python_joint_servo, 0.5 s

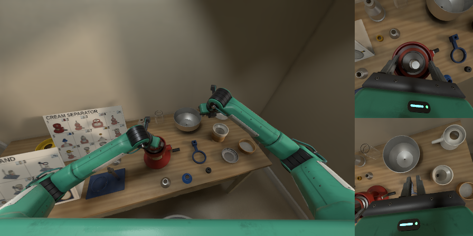R joints 50 32 -50 106 -140 90 43, 657 -156 258, 48 8 -88, 16 -99 0, 13. L joints 32 36 -53 122 -151 88 45, 525 131 166, 44 -13 -89, -28 -96 0, 83. Torso joints 749. Base. Camera 136 1 761, 70 0 -72, 1 -100 0
right.servo_j([0.877, 0.566, -0.881, 1.845, -2.446, 1.576, 0.743])
right.gripper.move(0.013)
left.servo_j([0.566, 0.626, -0.924, 2.124, -2.630, 1.539, 0.782])
left.gripper.move(0.083)
torso.move(0.749)
base.move(0.000, 0.000, 0.000)

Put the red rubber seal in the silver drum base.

left.servo_j([0.539, 0.627, -0.939, 2.095, -2.661, 1.494, 0.778])
left.gripper.move(0.079)
